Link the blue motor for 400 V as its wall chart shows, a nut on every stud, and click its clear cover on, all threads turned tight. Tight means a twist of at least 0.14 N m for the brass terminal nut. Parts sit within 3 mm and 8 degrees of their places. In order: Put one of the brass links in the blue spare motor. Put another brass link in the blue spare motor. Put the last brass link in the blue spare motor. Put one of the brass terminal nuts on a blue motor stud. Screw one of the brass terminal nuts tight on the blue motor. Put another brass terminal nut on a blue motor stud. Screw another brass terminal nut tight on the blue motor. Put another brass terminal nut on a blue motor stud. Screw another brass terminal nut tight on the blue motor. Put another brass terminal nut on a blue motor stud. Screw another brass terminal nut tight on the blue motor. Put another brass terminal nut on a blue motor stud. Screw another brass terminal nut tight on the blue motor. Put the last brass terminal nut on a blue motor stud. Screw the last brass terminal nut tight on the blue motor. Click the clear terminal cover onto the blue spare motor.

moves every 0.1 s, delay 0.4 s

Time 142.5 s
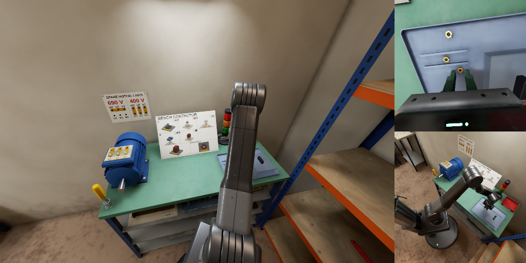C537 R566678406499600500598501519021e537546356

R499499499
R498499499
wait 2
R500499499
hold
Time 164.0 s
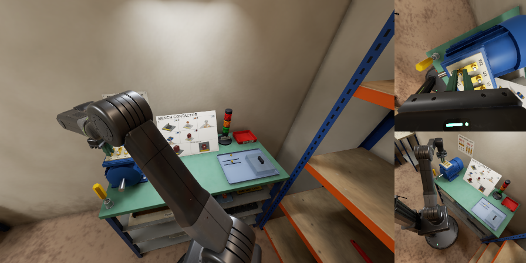C536 R388627374500600500534500594012e456540317

R501500500500558500500
R501500500500559500500
R501500500500559500500
R501499500500559500500
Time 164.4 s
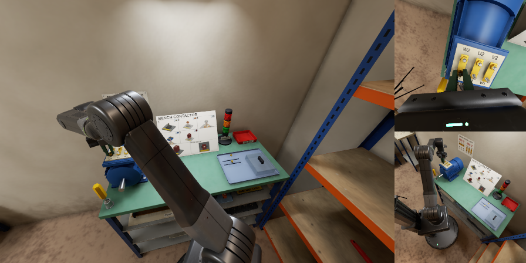C536 R388627375500600500590500544012e456540317

R501499500500559500500
R501499500500559500500
R501499500500559500500
R501499500500559500500
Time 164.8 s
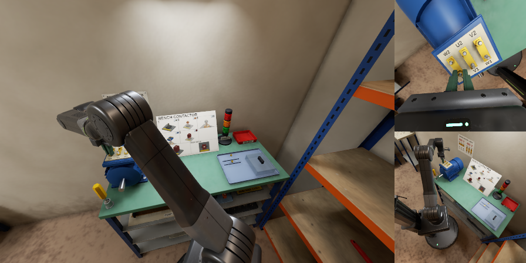C536 R388627375500600500592500460012e456540317

R501499500500555500510
R501499500500535500509
R501499500500513500500
hold
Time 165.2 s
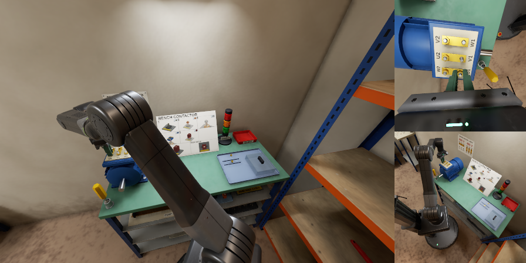C536 R388627374500600500518500402012e456540317

R501500500500496500500
R501500499500475500500
R501499499500452500500
R501499499500441500500
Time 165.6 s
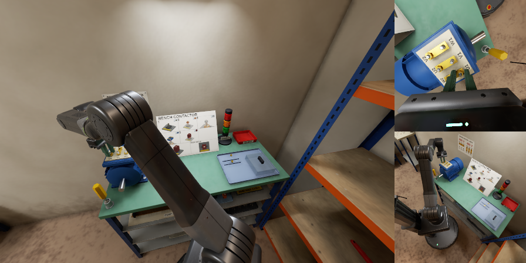C536 R388627375500600500476500403022e456540317

R501499500500440500500
R501500500500440500500
R501500500500439500500
R501500500500439500500
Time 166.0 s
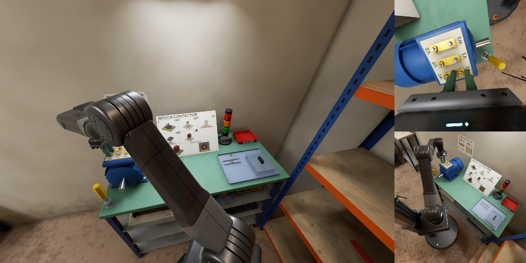C536 R388627374500600500522500403021e456540317

R501499500500439500500
R501499499500440500500
R501499499500440500500
R501499500500439500500
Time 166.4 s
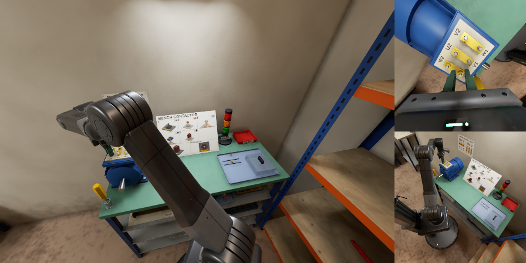C536 R388627375500600500590500457021e456540317

R501500500500439500500
R501500500500439500500
R501500499500444500485
R501499500500465500500
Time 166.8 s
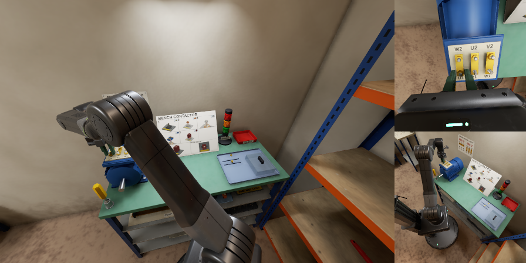C536 R388627374500600500590500543021e456540317

R501499500500487500500
hold
R501499500500504500500
R501499500500524500500
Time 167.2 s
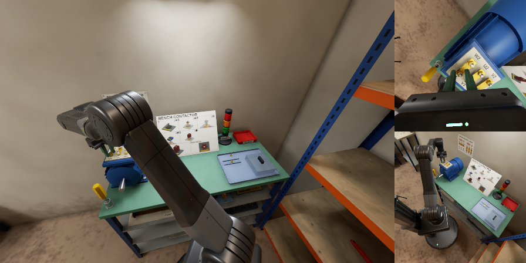C536 R388627374500600500529500596019e456540317

R501499500500545500500
R501499500500555500500
R501499500500557500500
R501499500500557500500
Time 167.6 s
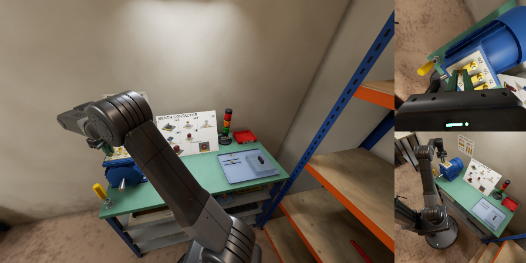C536 R388627374500600500530500595012e456540317

R501499499500557500500
R501499499500557500500
R501499499500558500500
R501499499500558500500
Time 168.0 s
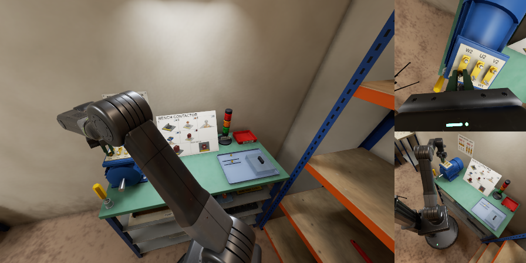C536 R388627375500600500584500554012e456540317

R501499500500557500500
R501499500500557500500
R501499500500558500500
R500499500500558500500
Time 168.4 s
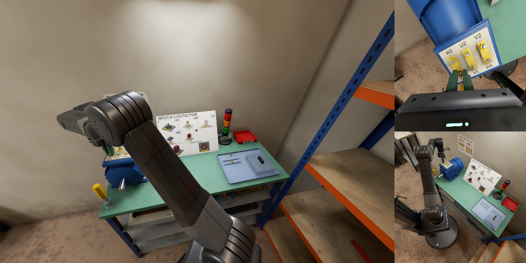C537 R388627374500600500592500462012e456540317

R500499500501555500500
R500498500501546500500
R501498500501534501500
R501498500500519501500
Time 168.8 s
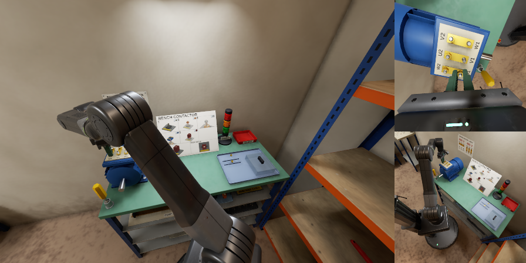C536 R389627374500600500542499409012e456541317

R502498500500508500500
hold
hold
hold
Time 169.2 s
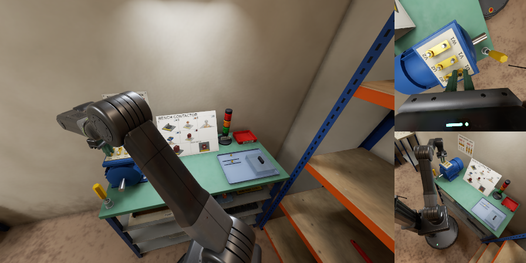C537 R388627374500600500475500403014e456540317

hold
R501499500500500500510
R501499500500500500507
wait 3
R501499499
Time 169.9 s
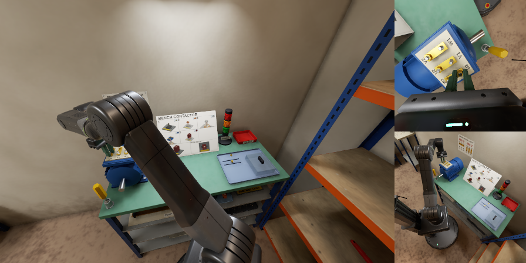C536 R388627374500600500472500404013e456540317

hold
hold
hold
hold
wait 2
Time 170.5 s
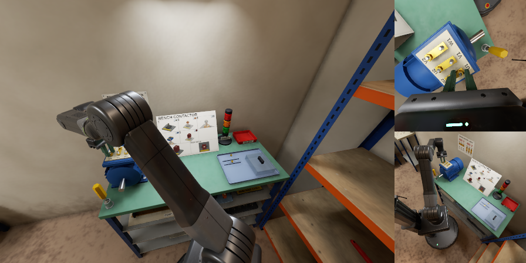C536 R388627374500600500472500404020e456540317

R502499499
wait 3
R503489501500499500500
R509481503500496500500
R527484508500488500500
R545494513500481500500
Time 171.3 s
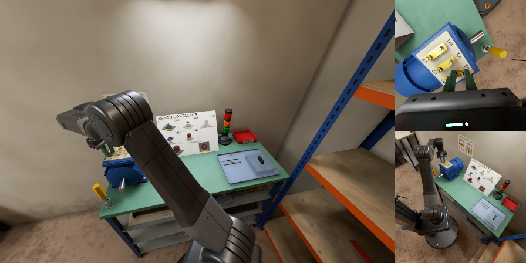C536 R389627374500600500472500404020e456540317

R556501517500476500500
R559506518500472500500
R560509518500470500500
R560510518500468500500
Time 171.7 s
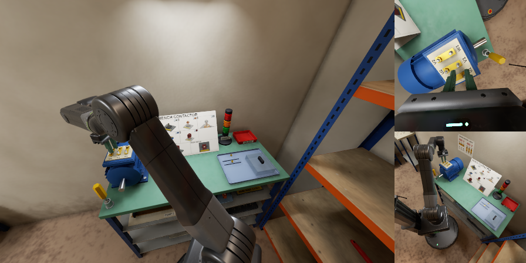C536 R396622377500600500483500401020e460537316

R559511517500466500500
R559512517500465499500
R559513518500465499500
R558513518500465500500
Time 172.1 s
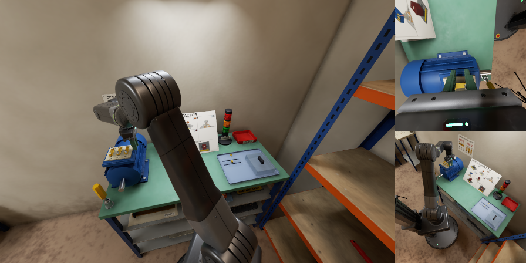C537 R421625385500600500525500403020e473530318

R558514517500465500500
R558515517501465500500
R558515517501466499500
R558516517500467499500
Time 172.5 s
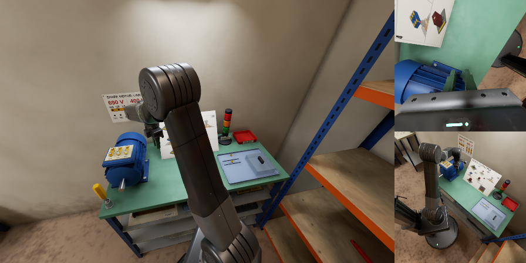C537 R446630393500600500569500428020e483526321

R558517517500469500500
R557517517500470500500
R557517517501472499500
R557517517501474499500
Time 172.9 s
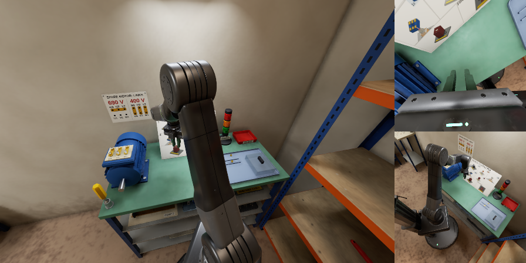C537 R474638401500600500597500477020e494526328

R557518516500478499500
R557519516500483500500
R556521516500495500500
R556521516501506499500
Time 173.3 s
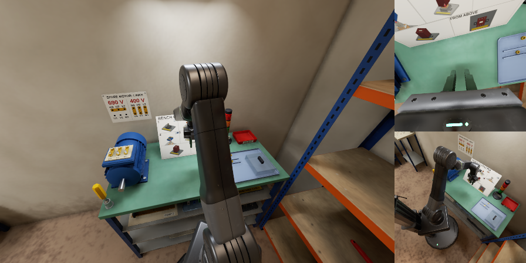C537 R498646409500600500598500518020e502529336

R555522516501511499500
R555522516501512500500
R554525516500511500500
R552527515500510499500
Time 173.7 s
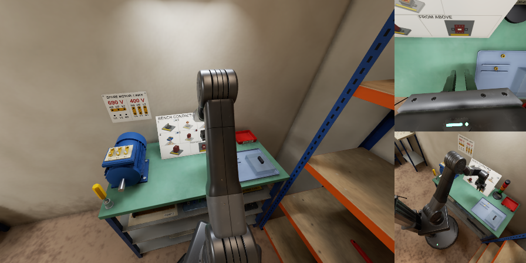C537 R522655416500600500596500527020e512535347

R547530513500509499500
R541530511501508500500
R527527507501505500500
R514520503500503499500
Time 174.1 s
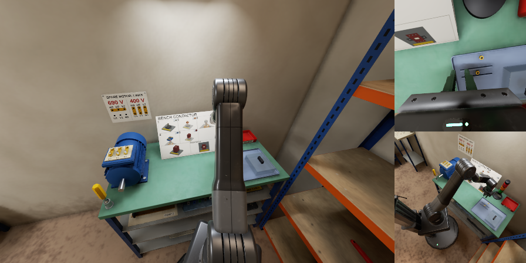C537 R545666423500600500599500511020e524545358

R505510501500501499500
R501503500
hold
hold
